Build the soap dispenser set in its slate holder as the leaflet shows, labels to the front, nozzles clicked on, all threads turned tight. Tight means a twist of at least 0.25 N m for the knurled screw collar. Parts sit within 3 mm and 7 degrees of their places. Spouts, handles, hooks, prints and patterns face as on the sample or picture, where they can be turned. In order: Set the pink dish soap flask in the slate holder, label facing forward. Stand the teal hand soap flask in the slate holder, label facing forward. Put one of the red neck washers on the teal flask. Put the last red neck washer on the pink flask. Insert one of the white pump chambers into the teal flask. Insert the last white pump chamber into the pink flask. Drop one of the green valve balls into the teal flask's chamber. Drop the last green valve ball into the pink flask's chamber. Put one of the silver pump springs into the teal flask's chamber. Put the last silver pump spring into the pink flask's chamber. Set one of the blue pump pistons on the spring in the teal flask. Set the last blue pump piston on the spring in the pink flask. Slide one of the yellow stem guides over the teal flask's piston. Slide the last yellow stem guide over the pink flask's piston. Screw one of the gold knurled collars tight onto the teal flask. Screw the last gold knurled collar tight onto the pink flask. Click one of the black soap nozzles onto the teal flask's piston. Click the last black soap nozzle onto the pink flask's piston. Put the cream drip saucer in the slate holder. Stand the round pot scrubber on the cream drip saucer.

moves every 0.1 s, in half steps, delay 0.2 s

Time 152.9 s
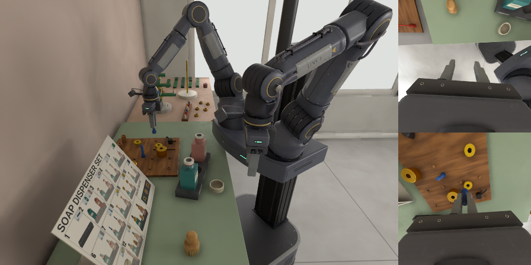C530 R448633496500600500516500599010e497518521 L533598377500600500512500599046e599514411

R557462413
R557464413498502499500
R558468411
R559468409
R558470411
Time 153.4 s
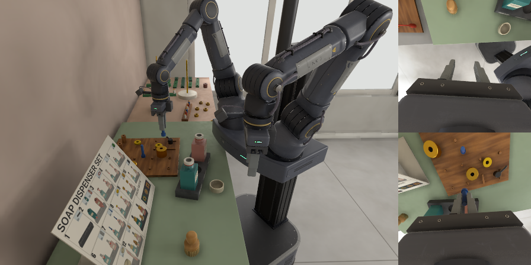C530 R464622471500600500518500598010e505515516 L533598377500600500512500599046e599514411

R559472409500502500500
R560474408
R559480409
R559486409
R554498416
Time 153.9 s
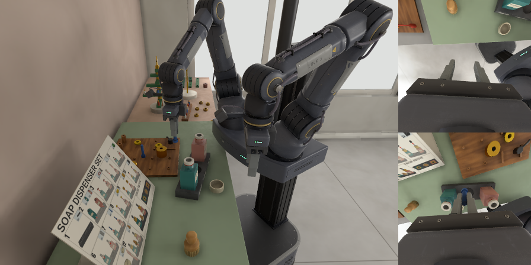C530 R479615446500600500519500598010e511514506 L533599377500600500512500599046e599514411

R550510423498502499500
R534522448
R518528474
R507518493
hold
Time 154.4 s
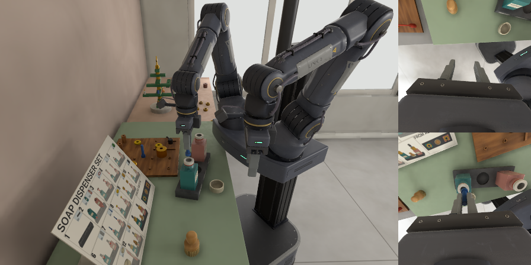C530 R490616428500600501519499598011e515518491 L533599376500600500512500599046e599514411

hold
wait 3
R498498503
hold
hold
hold
